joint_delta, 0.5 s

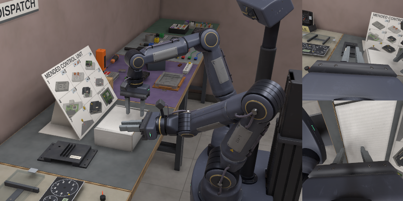R joints -30 29 4 82 -17 81 -47, 441 -32 107, -2 1 -100, 100 -8 -3, 50. L joints -3 -13 20 147 -137 41 139, 414 187 162, 98 3 -18, 5 -100 7, 16. Torso joints 346. Base. Camera 56 1252 788, 22 -88 -42, -97 -26 3

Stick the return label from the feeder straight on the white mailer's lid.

R547438450488554430661493
